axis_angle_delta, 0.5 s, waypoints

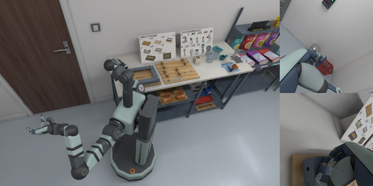R 340 -503 883, 0 0 -100, -16 -99 0, 3, tips 15 27 90, 16 48 92, 6 38 58, -8 35 53. L 463 396 1181, 93 -38 -5, -34 -88 34, 81, tips 13 10 103, 18 -89 104, 3 -89 105, -11 -90 102. Base. Camera -263 628 2081, 22 -60 -77, -92 -39 4

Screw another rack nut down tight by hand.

right position: 0.0 0.0 0.0; gripper: 0.9; thumb: -0.2 -0.3 -0.1; index: 0.1 0.4 -0.1; middle: 0.0 0.0 -0.1; ring: 0.0 0.0 0.0
left position: 0.0 0.0 0.0; rotation: 0.98 -0.20 -0.03 0.1
base: 0.0 0.0 0.0
